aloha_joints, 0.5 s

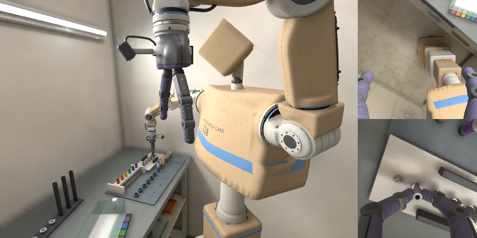R joints 57 82 -98 52 -54 20 -6, 189 -705 54, -1 1 -100, 29 96 1, 5, tips 0 -11 144, 0 11 145. L joints 167 5 -147 82 -85 79 -143, 328 244 553, 0 0 -100, 0 -100 0, 126, tips 0 75 146, 0 -74 147. Torso joints 647. Base. Camera 430 564 646, -32 -91 -25, -94 33 -1
[2.908, 0.084, -2.567, 1.434, -1.476, 1.374, -2.496, 1.00, 0.000, 0.075, 0.146, 0.000, -0.074, 0.147, 0.995, 1.424, -1.709, 0.916, -0.943, 0.347, -0.097, 0.04, 0.000, -0.011, 0.144, 0.000, 0.011, 0.145, 0.647, 0.000, 0.000, 0.000]

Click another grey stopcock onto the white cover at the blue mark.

[2.912, 0.091, -2.567, 1.440, -1.477, 1.371, -2.497, 1.00, 0.000, 0.075, 0.146, 0.000, -0.074, 0.147, 1.007, 1.444, -1.699, 0.951, -0.958, 0.323, -0.093, 0.00, 0.000, 0.021, 0.123, 0.000, -0.035, 0.109, 0.648, 0.000, 0.000, 0.000]
